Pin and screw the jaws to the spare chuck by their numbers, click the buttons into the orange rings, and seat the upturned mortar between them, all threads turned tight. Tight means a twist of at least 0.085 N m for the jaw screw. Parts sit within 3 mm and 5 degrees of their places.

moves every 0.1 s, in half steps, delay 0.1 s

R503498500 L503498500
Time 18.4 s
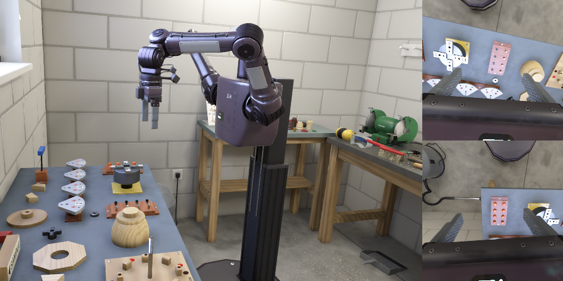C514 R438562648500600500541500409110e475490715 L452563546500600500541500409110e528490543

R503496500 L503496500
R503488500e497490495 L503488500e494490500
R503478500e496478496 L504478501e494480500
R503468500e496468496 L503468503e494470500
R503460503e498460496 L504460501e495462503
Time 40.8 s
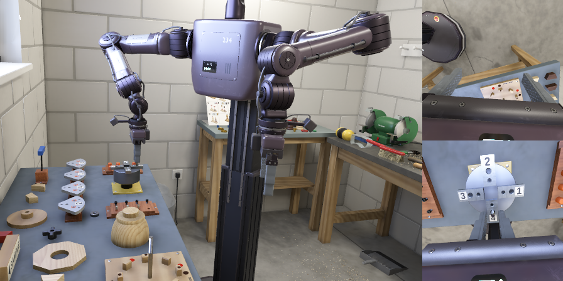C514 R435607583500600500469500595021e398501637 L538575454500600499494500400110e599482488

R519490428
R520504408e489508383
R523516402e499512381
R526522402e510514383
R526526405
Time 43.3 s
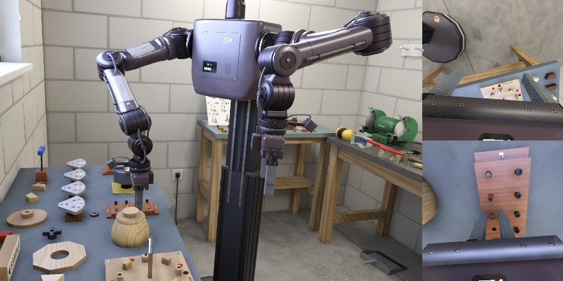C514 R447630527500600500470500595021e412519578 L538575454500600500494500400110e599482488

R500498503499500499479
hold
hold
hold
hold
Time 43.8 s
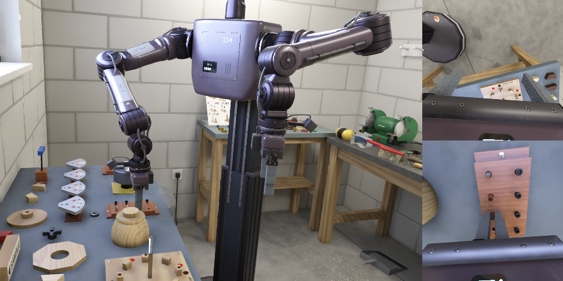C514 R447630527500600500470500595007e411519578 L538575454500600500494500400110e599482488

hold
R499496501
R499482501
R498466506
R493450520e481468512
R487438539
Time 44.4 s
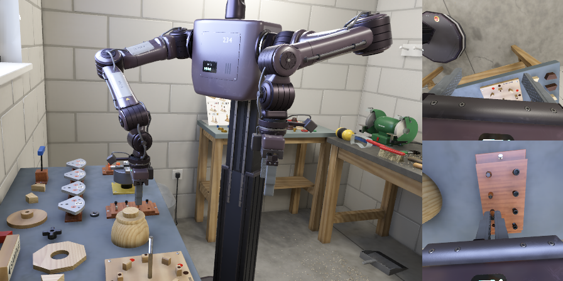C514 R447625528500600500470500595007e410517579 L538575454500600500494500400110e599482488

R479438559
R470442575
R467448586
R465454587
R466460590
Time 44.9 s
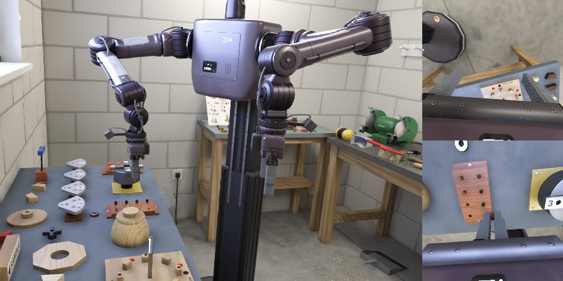C514 R440609546500600499470501595007e400506596 L538575454500600500494500400110e599482488

R466464593
R466470593e490472604
R464476594
R463482596
R464492594
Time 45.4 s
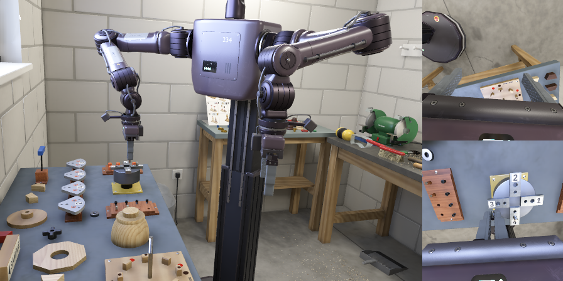C514 R429600574500600499470501595007e397498633 L538575454500600500494500400110e599482488

R467508586
R473520570
R483528543
R491530519
R498518506
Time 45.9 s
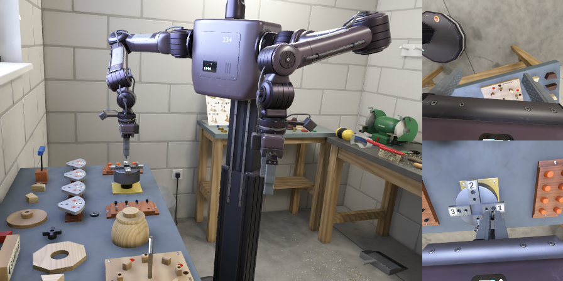C514 R423605589500600499470501595007e403498651 L537575454500600499494499400110e599482488

hold
hold
hold
hold
R500500503
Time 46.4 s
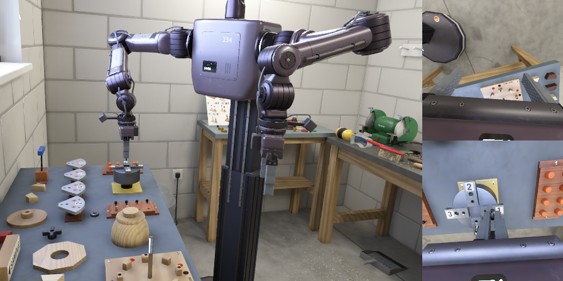C514 R423606589500600500470500595007e403498651 L538575454500600499494499400110e599482488

R500504503
R501508501
R501510501
R501508501
R501506501
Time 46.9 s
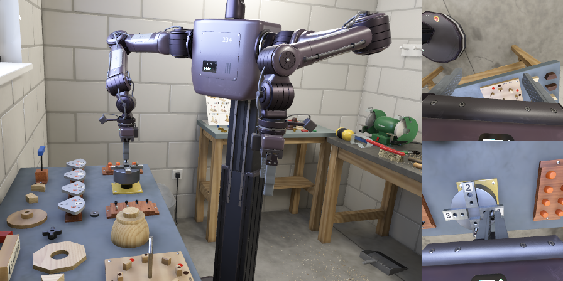C514 R423609589500600500470500595007e402499650 L537575454500600500494500400110e599482488

R501506501
hold
hold
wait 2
R500506503
R500510503
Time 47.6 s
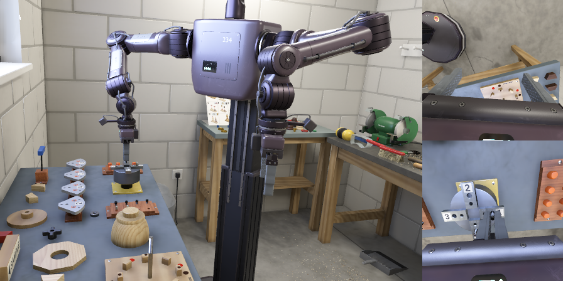C514 R423610589500600500470500595007e402499649 L537575454500600499494500400110e599482488

R500508503
R500506503
hold
hold
R500502503500500500514
hold
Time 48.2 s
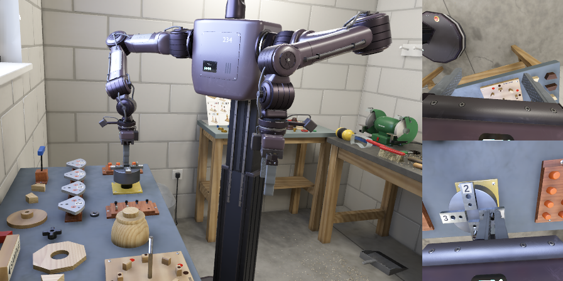C514 R423611589500600499469501595007e402500648 L538575454500600499494499400110e599482488

hold
hold
hold
hold
R501490501
R501474501
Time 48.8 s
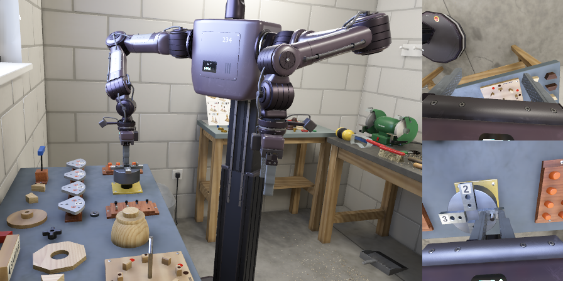C514 R423611589500600500469500595021e402500648 L537575454500600500494500400110e599482488

R502464494
R506460484
R510466461
R517482432e467498414
R522496412e466498379
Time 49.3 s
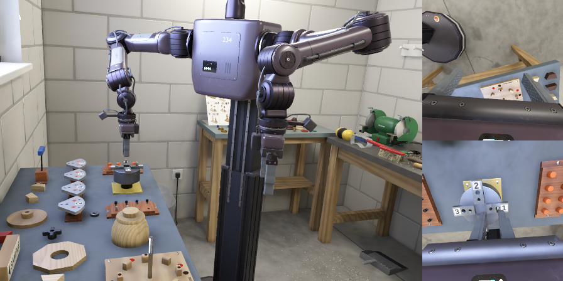C514 R424603585500600499470501595021e401499647 L538575454500600499494499400110e599482488

R524506404e474504373
R527514404
R527520406
R526524408
R524528409
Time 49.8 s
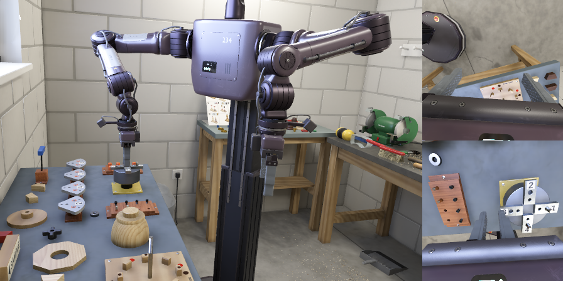C514 R430605558500600500469500595021e396501614 L537575454500600500494500400110e599482488

R523534411
R523538411
R521540417
R519542428
R514540448
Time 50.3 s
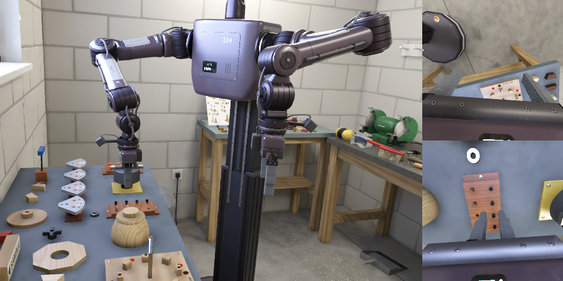C514 R437616533500600500470500595021e403509588 L538575454500600500494500400110e599482488

R508534470e526518462
R502522489
R499508499
hold
hold
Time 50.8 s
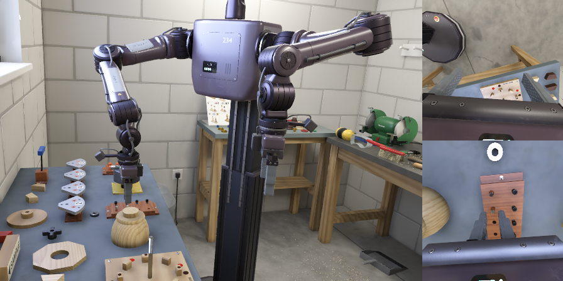C514 R439623525500600500469500595021e409513580 L538575454500600500494500400110e599482488

hold
R500508503
R500520503
R500524503
R500524503
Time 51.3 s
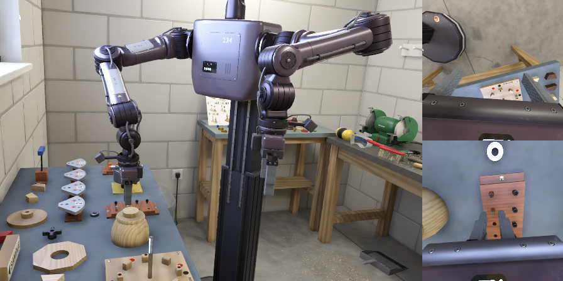C514 R439626525500600500469500595021e409514579 L538575454500600500494500400110e599482488

R500518503
R502512504
hold
hold
hold
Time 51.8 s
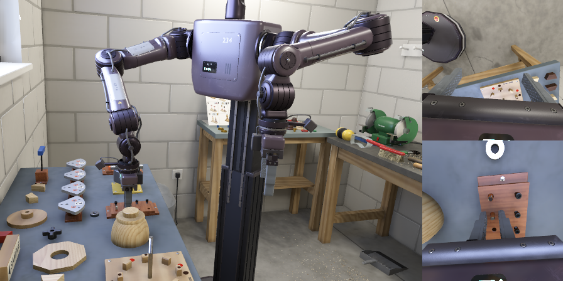C514 R439630525500600500469500595021e410517579 L538575454500600500494500400110e599482488

R499498501500500500479
hold
hold
hold
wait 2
R500490503
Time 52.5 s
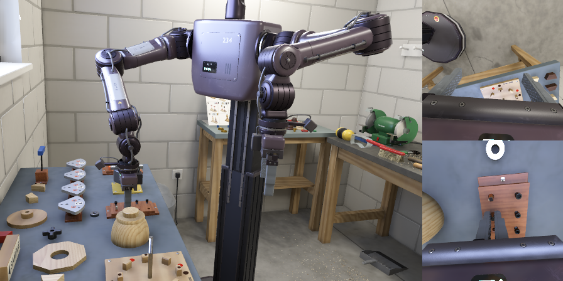C514 R439630525500600500469500595007e411517579 L538575454500600500494500400110e599482488

R499472504
R497454516
R495442533
R488438556
R483438576
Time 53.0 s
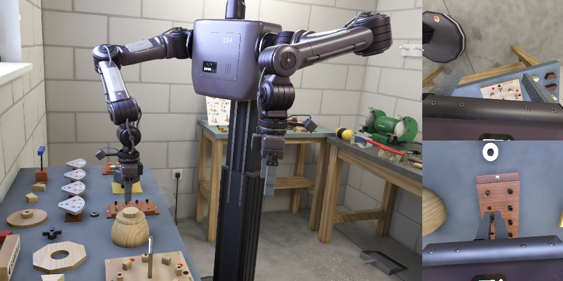C514 R438619529500600499469501595007e404510586 L538576454500600500494500400110e599482488

R480442589e463458574
R480446595
R480454597
R479462599
R480474595
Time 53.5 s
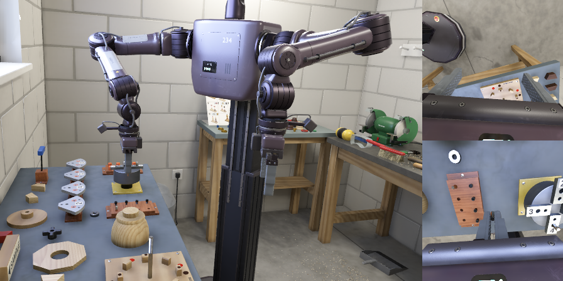C514 R433606551500600499469501595007e397502606 L538575454500600500494500400110e599482488

R482492586
R487508566
R492522539
R495524517
hold
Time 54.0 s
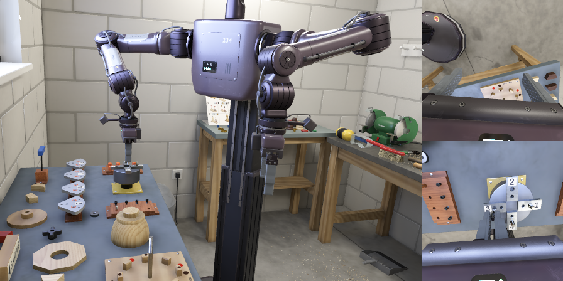C514 R429606571500600500469500595007e396501628 L538575454500600499494499400110e599482488

hold
hold
hold
R502506504
R500512503
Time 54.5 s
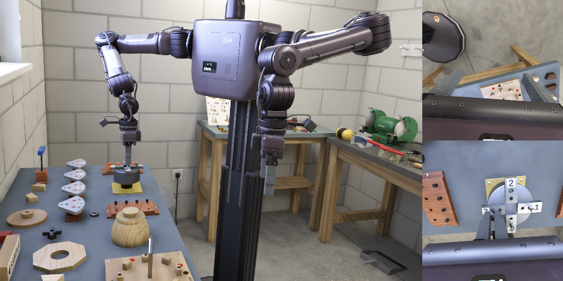C514 R429607571500600500469500595007e396501628 L538575454500600500494500400110e599482488

R500510500
R501506501
R502506504
R500504503
R500502503
